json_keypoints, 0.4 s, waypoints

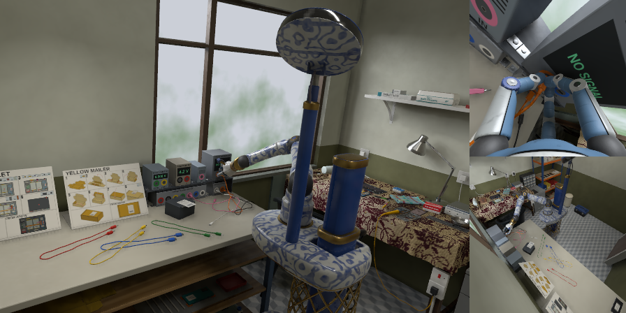R 765 -88 152, 85 2 -53, 21 -93 30, 2, tips 0 -12 146, 2 1 141, -9 9 145. Base. Camera -876 1146 818, 75 -61 -26, -61 -79 9
{"arm": {"points": [663.5, -90.8, 215.9, 762.7, -78.3, 148.7, 767.4, -98.6, 155.3], "thumb": [0.0, -12.5, 145.6], "index": [1.9, 0.6, 140.7], "middle": [-8.9, 8.6, 145.2]}, "base": [0.0, 0.0, 0.000]}

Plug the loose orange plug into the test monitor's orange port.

{"arm": {"points": [659.8, -90.9, 215.7, 758.8, -76.6, 148.1, 764.3, -100.8, 156.0], "thumb": [0.0, -15.1, 145.7], "index": [3.6, 1.2, 141.1], "middle": [-10.2, 9.0, 145.5]}, "base": [0.1, -0.1, 0.000]}
